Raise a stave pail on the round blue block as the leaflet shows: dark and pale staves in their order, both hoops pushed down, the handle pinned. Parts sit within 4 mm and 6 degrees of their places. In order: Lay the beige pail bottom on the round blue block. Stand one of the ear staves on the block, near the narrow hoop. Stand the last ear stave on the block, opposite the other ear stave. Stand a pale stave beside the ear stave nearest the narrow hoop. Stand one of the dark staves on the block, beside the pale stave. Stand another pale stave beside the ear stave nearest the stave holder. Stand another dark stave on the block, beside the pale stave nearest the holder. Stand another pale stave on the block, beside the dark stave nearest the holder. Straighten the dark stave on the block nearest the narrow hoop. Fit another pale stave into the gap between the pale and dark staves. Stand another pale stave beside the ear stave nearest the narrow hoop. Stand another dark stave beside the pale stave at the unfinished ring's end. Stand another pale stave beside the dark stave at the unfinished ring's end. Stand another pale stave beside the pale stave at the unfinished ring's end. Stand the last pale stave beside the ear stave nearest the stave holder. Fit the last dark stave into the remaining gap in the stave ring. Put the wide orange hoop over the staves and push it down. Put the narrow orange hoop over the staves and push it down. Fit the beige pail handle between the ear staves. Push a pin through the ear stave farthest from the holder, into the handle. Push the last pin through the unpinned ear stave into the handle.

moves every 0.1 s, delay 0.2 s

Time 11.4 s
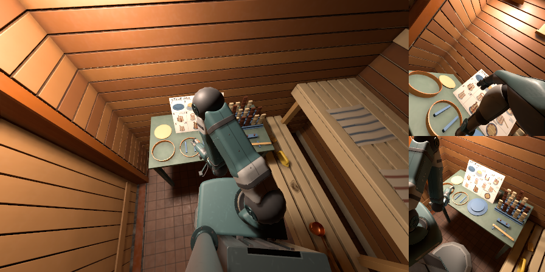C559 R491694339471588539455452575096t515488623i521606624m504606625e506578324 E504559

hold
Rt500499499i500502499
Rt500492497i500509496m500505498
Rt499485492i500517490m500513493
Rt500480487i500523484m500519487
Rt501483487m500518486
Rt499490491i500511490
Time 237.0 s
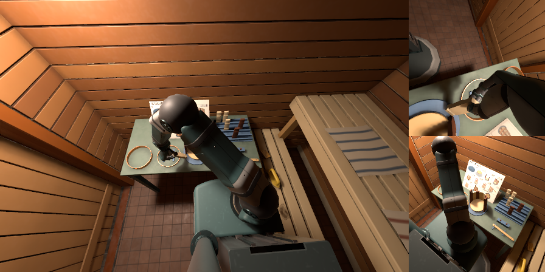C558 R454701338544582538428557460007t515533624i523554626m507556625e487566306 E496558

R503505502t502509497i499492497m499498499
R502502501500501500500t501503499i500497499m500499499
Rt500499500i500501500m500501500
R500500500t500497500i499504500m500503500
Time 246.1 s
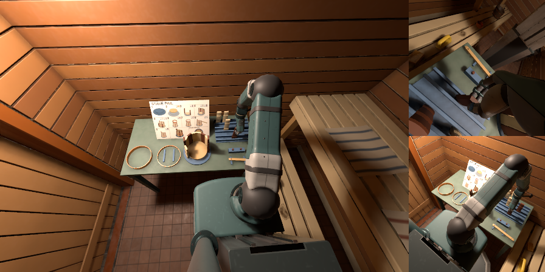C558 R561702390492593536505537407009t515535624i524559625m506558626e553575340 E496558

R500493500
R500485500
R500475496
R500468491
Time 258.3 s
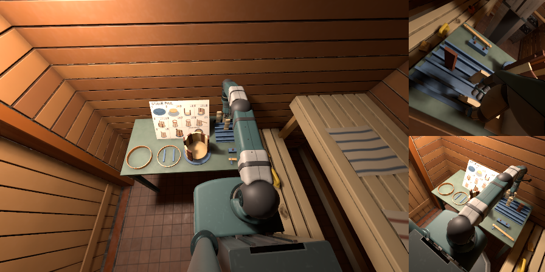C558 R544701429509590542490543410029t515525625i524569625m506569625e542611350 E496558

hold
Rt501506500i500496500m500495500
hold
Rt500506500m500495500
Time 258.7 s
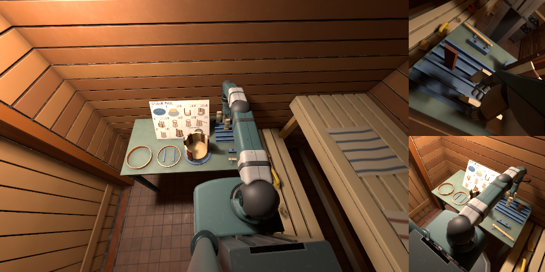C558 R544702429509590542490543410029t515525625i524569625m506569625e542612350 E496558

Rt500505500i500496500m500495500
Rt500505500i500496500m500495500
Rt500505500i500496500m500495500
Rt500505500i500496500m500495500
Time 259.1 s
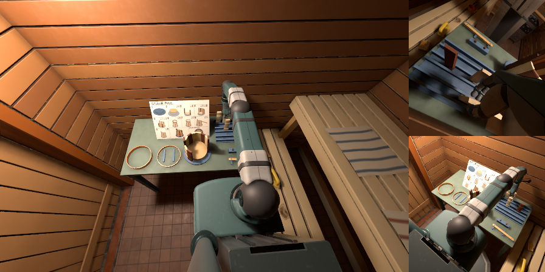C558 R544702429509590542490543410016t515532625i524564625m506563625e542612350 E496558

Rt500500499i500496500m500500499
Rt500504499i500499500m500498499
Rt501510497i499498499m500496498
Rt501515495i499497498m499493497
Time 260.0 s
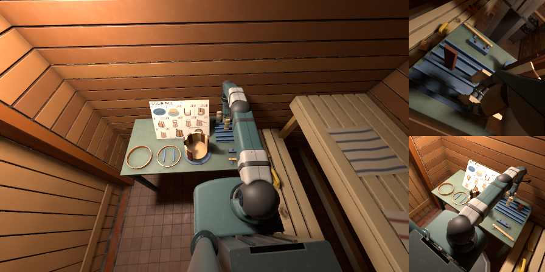C558 R544702429509590542490543410010t515536624i523561625m506561625e542612350 E496558

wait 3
R499493501
R499485501
R500475496
R501467492
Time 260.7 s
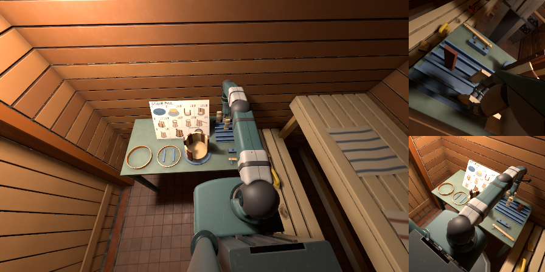C558 R544700429509590542490543410010t515536624i523561625m506561626e542611350 E496558

R501459489501500500500
R501453489502500500500
R501447492504500500500t501509497i499494498
R500442496505500500500
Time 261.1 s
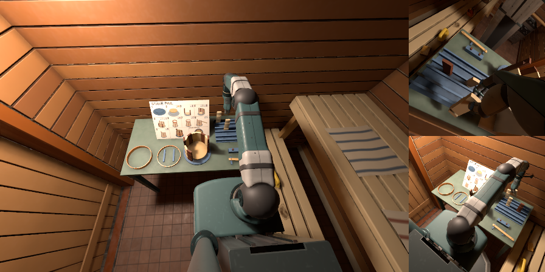C558 R544682425509589544490545411007t515538623i523560625m506559625e542588346 E496558

R499440497505500500500
R497443494505501500500
R489454482504502500500
R480467469503504499500
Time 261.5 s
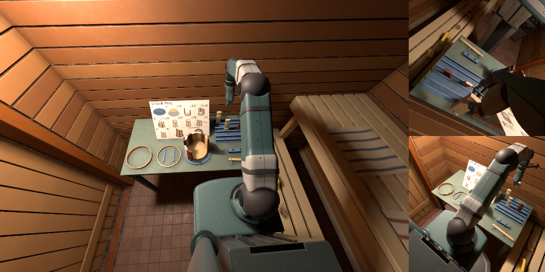C558 R544659424508586551489551415007t515538623i523560625m506559625e542573340 E496558

R474483458502505499500
R471495452500505499500
R469499450500505499500
R469500450500505499500
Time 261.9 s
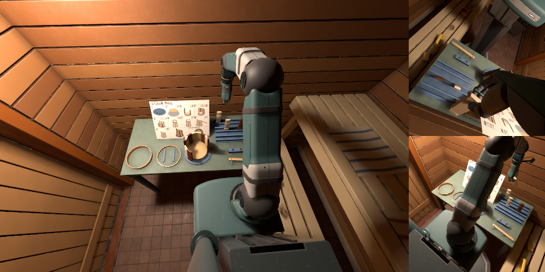C558 R534647406513583554484556418007t515538623i523560625m506559625e537551322 E496558

R469500450499504499500
R469500450499503499500
R470501450500502499500
R470501449
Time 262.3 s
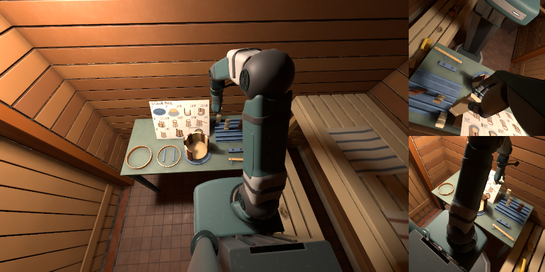C558 R522647387517583554480556420007t515537623i523560625m506559625e534543311 E496558

R470500450500501499500
R470500450500500499500
R470500451
R470500451500498499500
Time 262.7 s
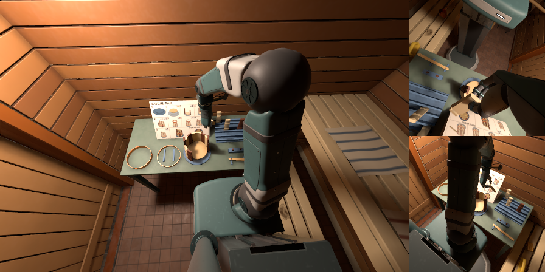C558 R508647364518582554479557421007t515537623i523560625m506559625e531536296 E496558

R470501450500496499500
R471501450500495500500
R471503451501495500500t500509497
R472508454500494500500
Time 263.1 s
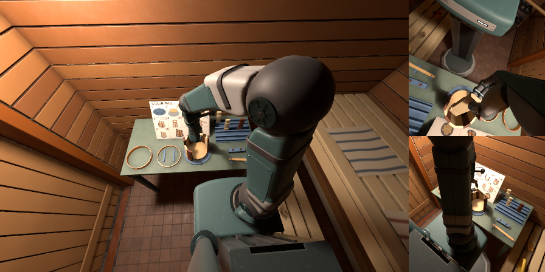C558 R495647342517581556482558420007t515537623i523560625m506559625e530532284 E496558

R478523463500494499500
R485540474500496500500
R492553486500497500500
R497559494
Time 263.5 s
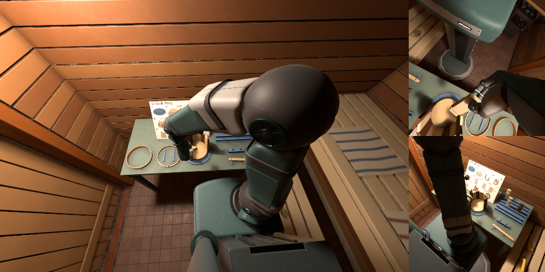C558 R484655323513581557489559420007t515537623i523560625m506559625e527532279 E496558

R499561497500498500500
R499561497
R499557497500498500500
R500551497
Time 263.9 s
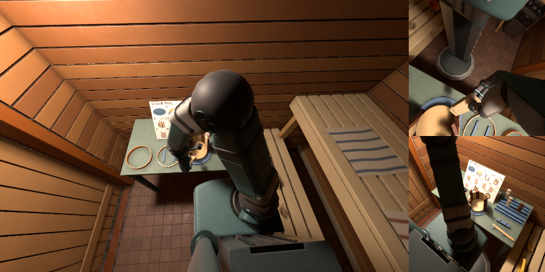C558 R483680319512581557491558419007t515537623i523560625m506559625e510540289 E496558

R501538498
R500524499501499501500
R500511499
R501503499500499500500
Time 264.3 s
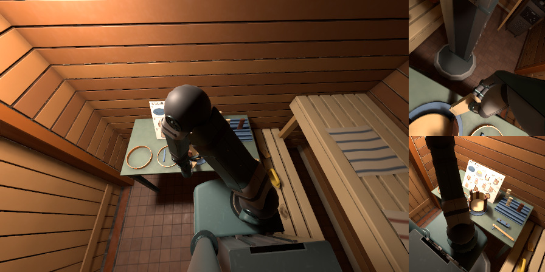C558 R483699318511581557492558419007t515537623i523560625m506559625e495554299 E496558

hold
Rt499509498m500493497
R500500502
R500501507500501500500
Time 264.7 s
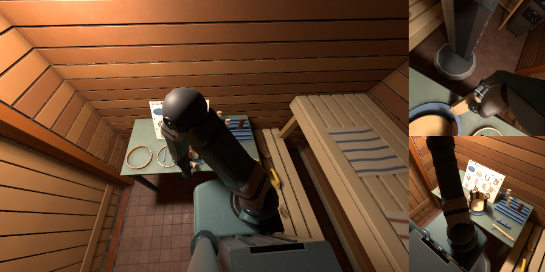C558 R482701318510581558493559419007t515537623i523560625m506559625e493556300 E496558

R500502512499501499500
R500504513499501498500
R500505510499501499500
R500506506
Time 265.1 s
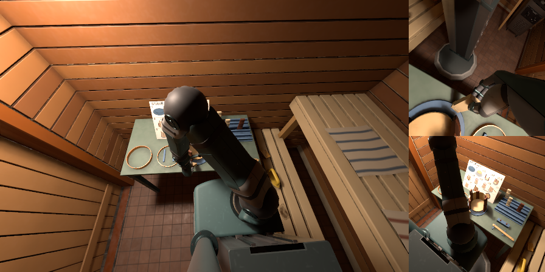C558 R482702321511581557493558419007t515536624i523559624m506559625e493557302 E496558

R500505504500501500500t500508497i500497499m500495498
R500503502t500503499i500499499m500499499
Rt500499500i500501500m500501500
Rt500497500i500503500m500503500
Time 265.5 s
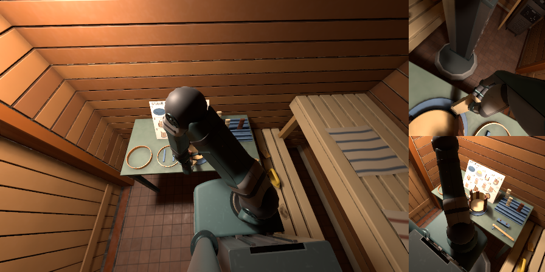C558 R482704324513582556492557419007t514536624i523559624m506558625e492559305 E496558

Rt500496500i500504500m500503500
Ri500503500m500503500
Ri500499500
Ri500497500
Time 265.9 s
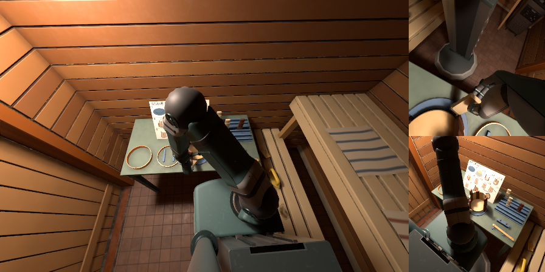C558 R482704324513582556492557419015t514533624i523563624m506562625e492560305 E496558

Rt500499500
R501498504
R502497508
R502496511500501500500
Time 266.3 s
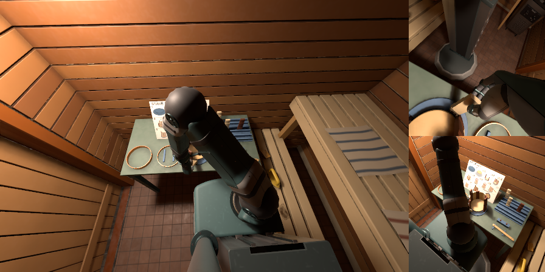C558 R482704324513582556492557419015t514532624i523560624m506563625e492560305 E496558

R502496514
R503496515
R503496516500500500500t500499500
R503496516i500502501
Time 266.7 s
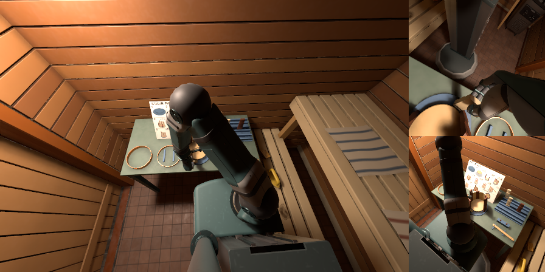C558 R483703330513582556491557418015t514531624i523560624m506563625e495559307 E496558

R503497516t501499500
R502499515500500500500i500502501
R502500514
R502500511500500500500i500501500
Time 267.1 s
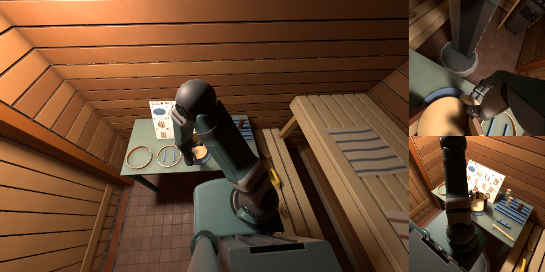C558 R485701338513582556491557418017t515530624i523562625m506563625e498559311 E496558

R502501509t500495500i500506500m500506500
R501501505t500494500i500507500
hold
Rt500498500i500502500
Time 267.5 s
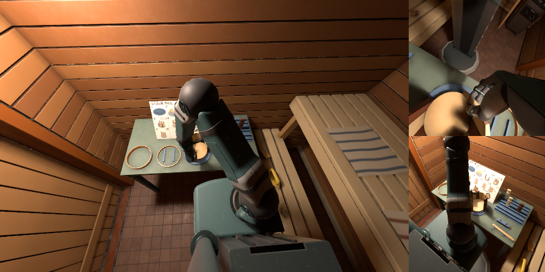C558 R486702342513582556491557418022t515528624i523565625m506566625e499560313 E496558

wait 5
R500500499
hold
hold
hold
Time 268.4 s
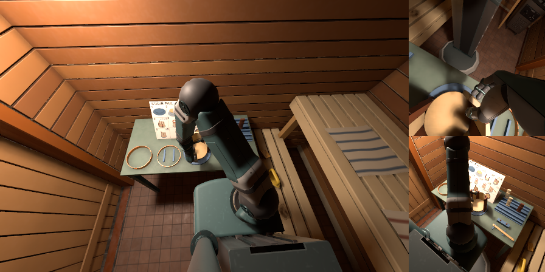C558 R485702341513582556491557418029t515525624i524569625m506569625e500560313 E496558

R500492500
R500483500
R501470499
R501459500
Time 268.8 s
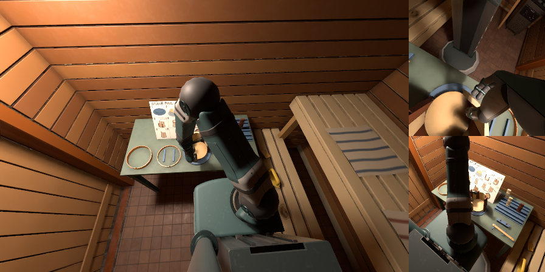C558 R485698341513582556491557418029t515525624i524569625m506569625e501557311 E496558

R502451503
R504450508i500501500
R511464522499502499500
R518481537498503499500
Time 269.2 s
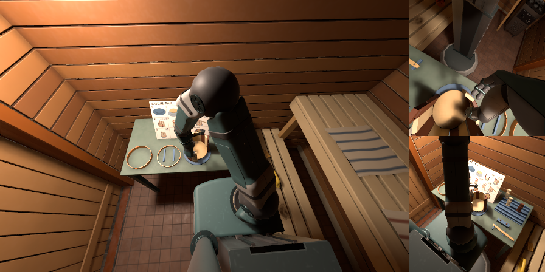C558 R486680342512582556491557418029t515525624i524569625m506569625e508548304 E496558

R523493549497502499500
R526498553497502499500
R528500554497501500500
R528500554498500500500
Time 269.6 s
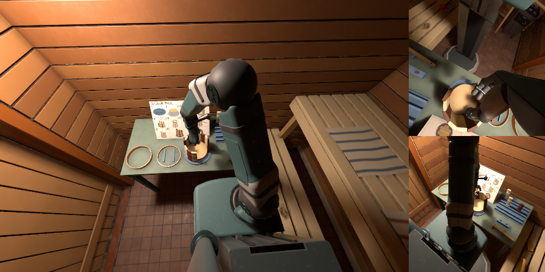C558 R495673359515584552489554417030t515525624i524570625m506569625e516545306 E496558

R527500554498500501500
R527500555498499501500
R527501555498498501500
R527501555498497501500
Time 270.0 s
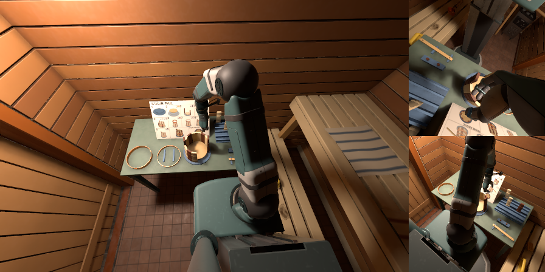C558 R507673383515586549489550414030t515525624i524570625m506569625e522553320 E496558

R527500554498496502500
R528501554498496502500
R527508553498495502500
R525518551498495502500
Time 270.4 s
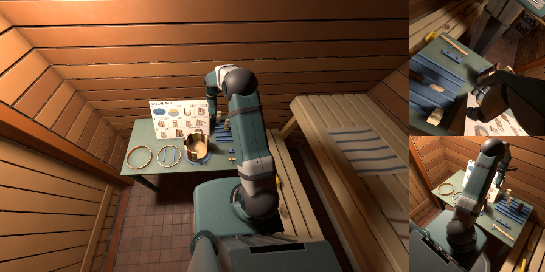C558 R521673410510589545493546411030t515525624i524570625m506569625e530570337 E496558

R519533539499496502500
R512543525500497501500
R504537512
R500526504
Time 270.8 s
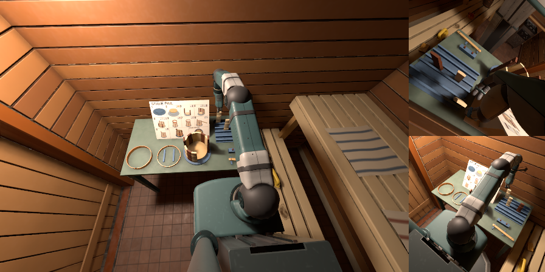C558 R530683426506591542497542409030t515525624i524570625m506569625e534591346 E496558

R499513501
hold
hold
hold
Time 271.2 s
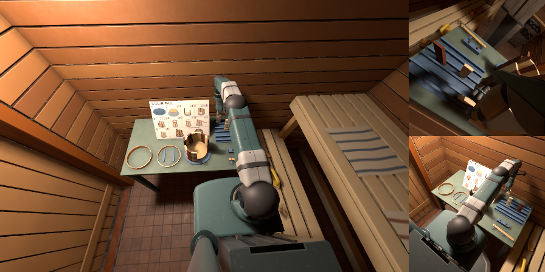C558 R530692428505590543497543410030t515525624i524570625m506569625e535603349 E496558

R498505499
R498511499
R498517499
R498520499
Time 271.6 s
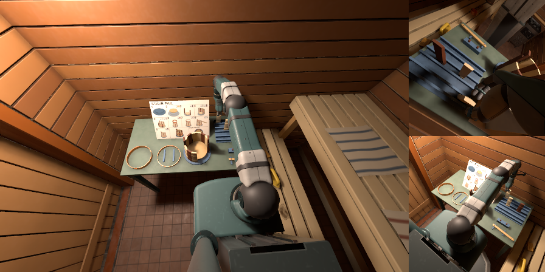C558 R530694428505590543497543410030t515525624i524570625m506569625e534603349 E496558

R499518500
R500512500
R500506500
hold
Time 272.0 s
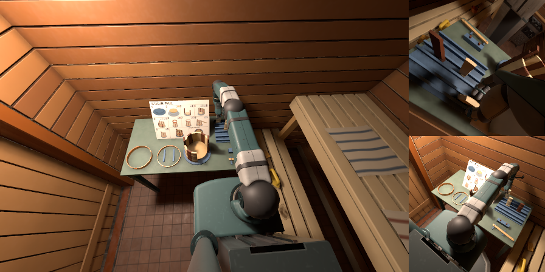C558 R529701428505590543497543410030t515525624i524570625m506569625e534609349 E496558

R500500500500499500500
Rt500505500i500495500m500495500
hold
Rt500505500i500495500m500495500
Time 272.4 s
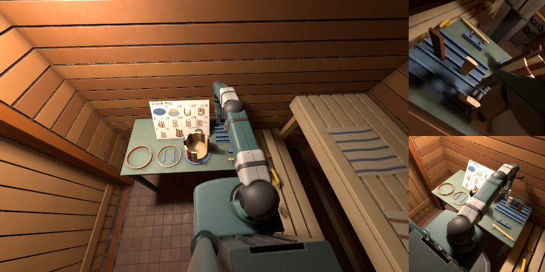C558 R529702428505590543498543410029t515525624i524570625m506569625e534611349 E496558

Rt500504500i500495500m500495500
Rt500504500i500495500m500495500
Rt500504500i500495500m500495500
Rt500504500i500494500m500495500
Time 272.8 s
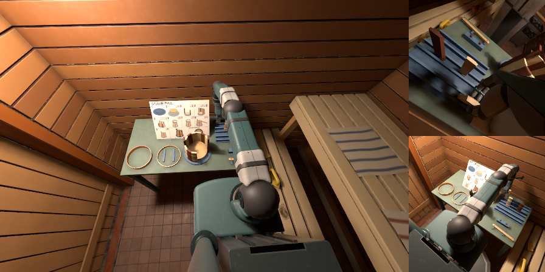C558 R529702428505590543498543410015t515531624i524562626m506561625e534611349 E496558

Rt500499500i500494500m500499500
Rt500503499i500499499m500499499
Rt501509497i499498498m500497498
Rt501515496i499497498m500495498
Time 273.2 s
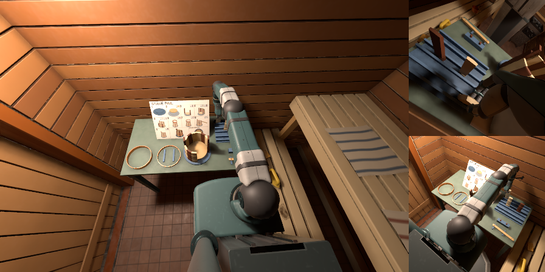C558 R529702428505590543498543410012t515531625i524558626m506559626e534611349 E496558

Rt501514496i499495499m499494498
Rt501512496i499495498
Rm499493497
hold
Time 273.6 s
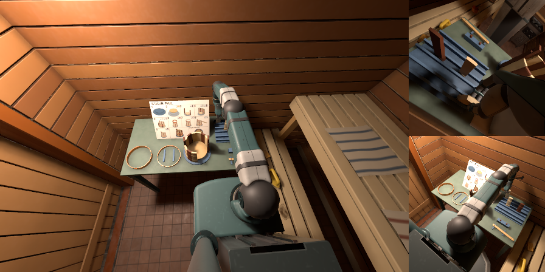C558 R529702428505590543498543410009t515535624i524559625m506560625e534611349 E496558

hold
R500500500
hold
hold
hold
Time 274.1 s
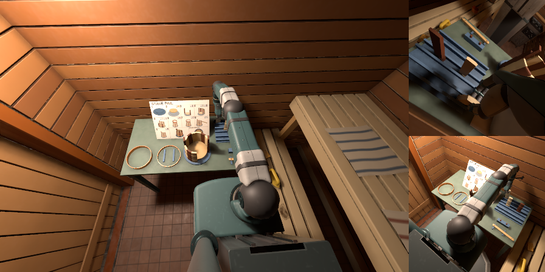C558 R529702428505590543498543410009t515534624i523558625m506559625e534611349 E496558

hold
R500500501
hold
R500500501
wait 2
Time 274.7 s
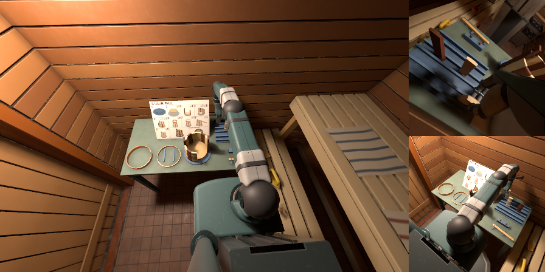C558 R529702428505590543498543410009t515534624i523558625m506559625e534611349 E496558

R500493501
R500484500
R500474495
R500466491
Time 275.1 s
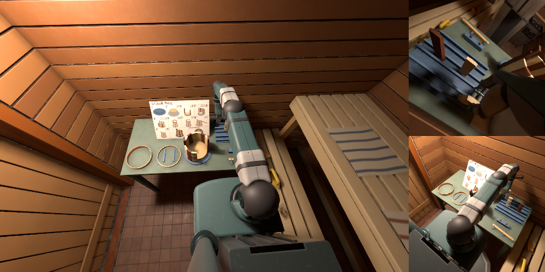C558 R529701428505590543498543410009t515534624i523558625m506559625e534610349 E496558

R500457489501500500500
R500451489501500500500
R500444492502500500500
R500440496503500500500
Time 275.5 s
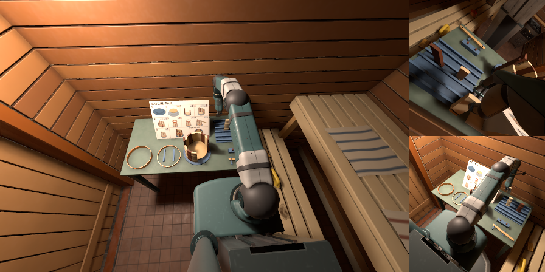C558 R529684424504590544498544410007t515536623i523558625m506558625e534587345 E496558

R499439496503500500500
R498442491503500500500
R493456476502500500500
R487472459501500500500
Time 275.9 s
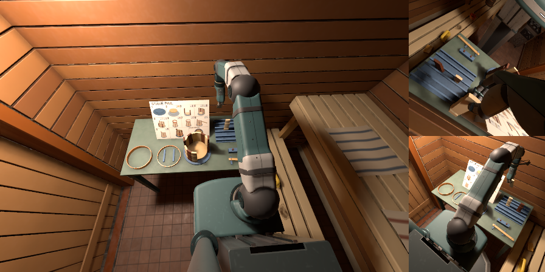C558 R529661423504588548498548412007t515536623i523558625m506558625e535573339 E496558

R483487448
R482496443500499499500t500509498i499495499
R481500441500498499500
R482501440500498499500
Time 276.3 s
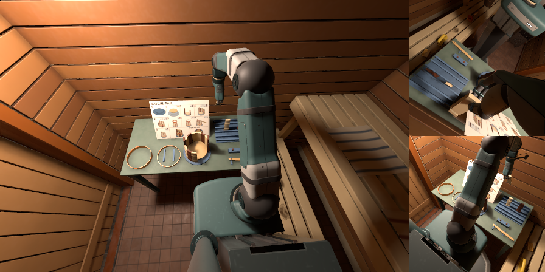C558 R524647407504586551498551414007t515536623i523558625m506558625e534554324 E496558

R482500440499497499500t500510497i499494498m500494497
R482500440499496499500
R482501441500495499500
R483501441500494499500
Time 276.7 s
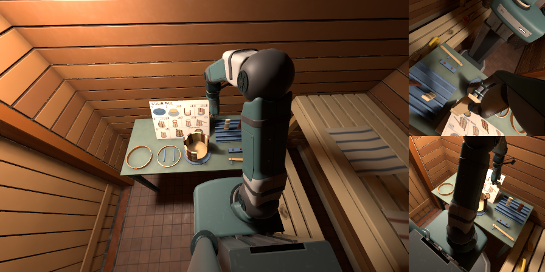C558 R516647381503585552501552415007t515536624i523558625m506558625e532540306 E496558

R483500441499493499500
R483500441499492499500
R484501441500490499500
R485505443500489500500
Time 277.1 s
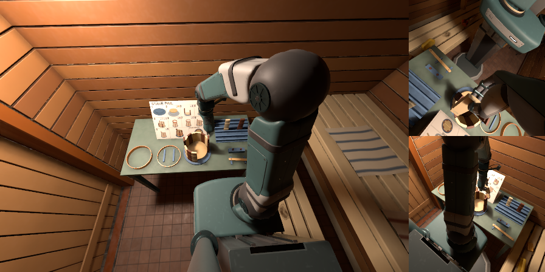C558 R508647354499585552509552415007t515536624i523558625m506557625e533533288 E496558

R488519453500490500500
R492535464499491499500
R497550480499494499500
R501559492500497500500
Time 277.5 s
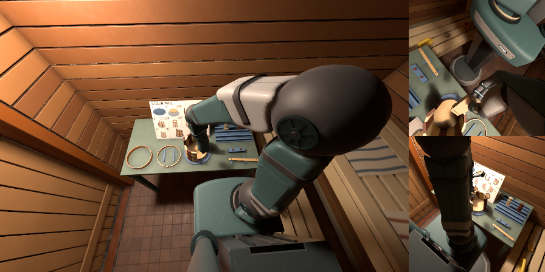C558 R500653328491585552523553418007t515536624i523558625m506557624e533530277 E496558

R503562497500498500500
R503562497
R502559497500499500500
R502553497
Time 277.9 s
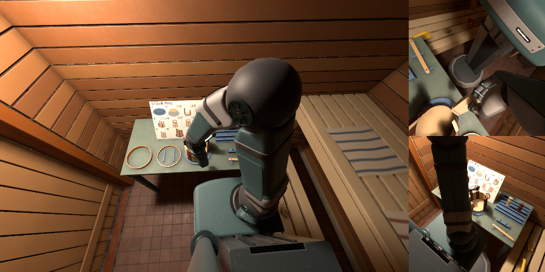C558 R499675323489585552527553419007t515536624i523558625m506557624e521536290 E496558

R502539498
R502524499
R502512499
hold
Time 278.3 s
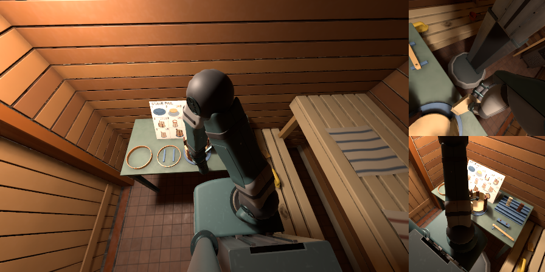C558 R500697321489585551527552419007t515536624i523558625m506557624e505550306 E496558

hold
hold
R497499504498502498500
R494498509497504497500
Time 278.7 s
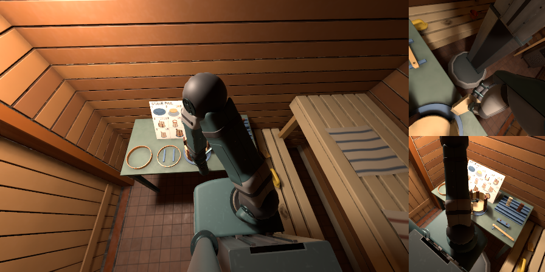C558 R500700321488585551527553419007t515536624i523558625m506557624e503553308 E496558

R493499514497505496500
R493500515497505497500
R495503513
R496505509500502500500
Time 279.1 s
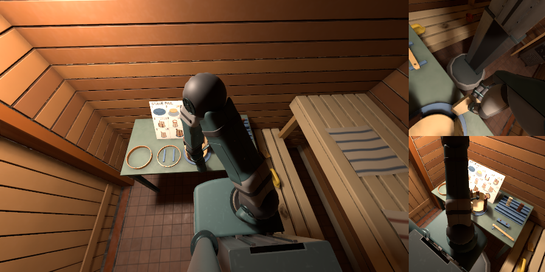C558 R498700326495587548525548416007t515536624i523558625m506557624e503554309 E496558

R498506505
R499505503t500508498i500495499m500496499
R499503502500500500500t500503499i500498499m500498499
Rt500499500i500501500m500501500
